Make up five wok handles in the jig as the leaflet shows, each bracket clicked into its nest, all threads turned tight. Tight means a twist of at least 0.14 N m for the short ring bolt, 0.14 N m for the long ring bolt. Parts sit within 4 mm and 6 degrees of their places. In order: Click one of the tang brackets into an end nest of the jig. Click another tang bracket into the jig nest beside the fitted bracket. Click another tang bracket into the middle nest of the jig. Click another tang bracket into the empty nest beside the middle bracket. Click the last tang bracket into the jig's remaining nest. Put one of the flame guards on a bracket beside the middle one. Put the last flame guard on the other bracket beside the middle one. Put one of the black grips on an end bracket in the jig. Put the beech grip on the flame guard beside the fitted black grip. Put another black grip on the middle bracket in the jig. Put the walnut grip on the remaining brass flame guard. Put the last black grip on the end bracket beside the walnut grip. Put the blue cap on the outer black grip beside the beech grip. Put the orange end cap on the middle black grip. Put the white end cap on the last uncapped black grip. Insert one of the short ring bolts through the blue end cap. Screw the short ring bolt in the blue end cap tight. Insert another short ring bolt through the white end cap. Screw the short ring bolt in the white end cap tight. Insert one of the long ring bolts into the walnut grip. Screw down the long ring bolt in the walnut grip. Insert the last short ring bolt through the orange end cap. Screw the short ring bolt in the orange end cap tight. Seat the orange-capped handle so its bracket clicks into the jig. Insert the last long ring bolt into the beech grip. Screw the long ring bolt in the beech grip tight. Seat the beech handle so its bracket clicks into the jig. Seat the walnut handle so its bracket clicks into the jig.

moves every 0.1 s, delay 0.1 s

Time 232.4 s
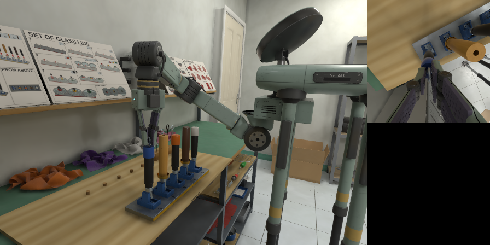C511 R474545413500600500584500555009e504512494

hold
hold
hold
R499500500500492500526
R499500500500483500500
R500500500500474500500
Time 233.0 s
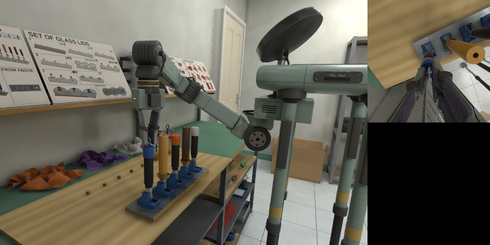C511 R474545413500600500576500565016e503513493

R500500500500465501500
R500500499500458501500e493513497
R500500500500453500500
R500500500500450500500
R500500500500449500500
